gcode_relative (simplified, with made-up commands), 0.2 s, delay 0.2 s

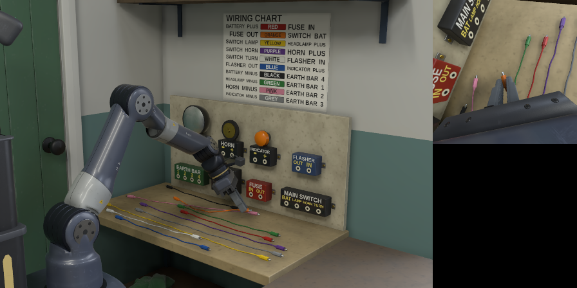R 622 -123 837, 30 -46 -84, -84 -54 0, 10. Base. Camera -749 -1180 1432, 74 63 -22, 65 -76 0

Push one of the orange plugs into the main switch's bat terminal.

G91 G1 X-6.5 Y-20.8 Z4.8 A0.0 B0.0 C8.1 S0.0
